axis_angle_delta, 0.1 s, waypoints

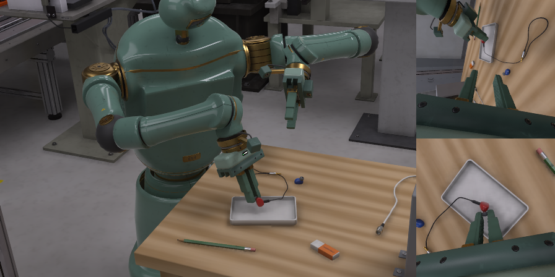R 697 -14 39, 30 19 -94, 46 -89 -3, 10. L 564 148 140, 70 -49 -52, -41 32 -85, 30. Camera 1828 -474 813, -85 27 -45, 34 94 -7

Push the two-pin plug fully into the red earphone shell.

right position: 0.1 0.0 -0.5; gripper: 0.0
left position: 0.0 0.0 0.0; rotation: -0.94 -0.29 -0.17 0.2
